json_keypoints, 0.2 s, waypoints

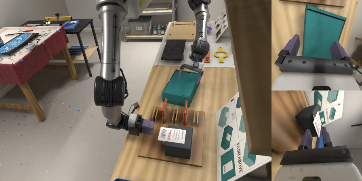R 162 -360 948, 99 5 -15, 15 -9 98, 32. L 287 11 977, -26 -39 -88, -96 16 22, 94. Base. Camera 385 -992 1688, -31 73 -61, 95 30 -12
{"right": {"points": [43.7, -366.1, 966.1, 158.2, -357.3, 922.7, 166.1, -362.0, 973.9]}, "left": {"points": [318.6, 57.4, 1083.1, 232.0, 20.3, 989.4, 341.8, 1.9, 964.6]}, "base": [0.0, 0.0, 0.000]}

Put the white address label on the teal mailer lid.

{"right": {"points": [43.7, -379.7, 952.1, 160.8, -375.6, 915.3, 165.5, -376.0, 967.1]}, "left": {"points": [318.6, 57.5, 1083.0, 232.0, 20.3, 989.4, 341.7, 2.0, 964.6]}, "base": [0.0, 0.1, 0.000]}
